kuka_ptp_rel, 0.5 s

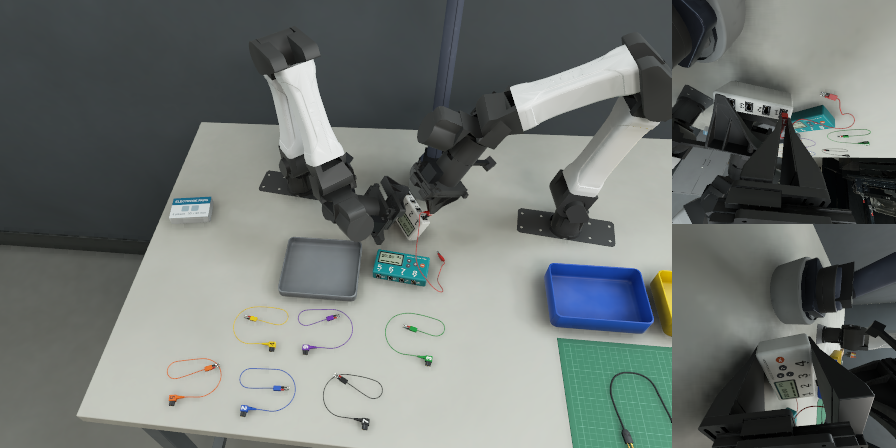R joints 44 -5 152 16 31 21, 87 -63 40, -48 72 -50, -25 43 87, 60. L joints 76 -14 128 37 98 24, 137 20 85, 25 -44 -86, 77 63 -10, 7. Camera 848 53 919, -59 -21 -78, -25 97 -6

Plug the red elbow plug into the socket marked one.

R: GRIP(49.8)
L: GRIP(0.0)
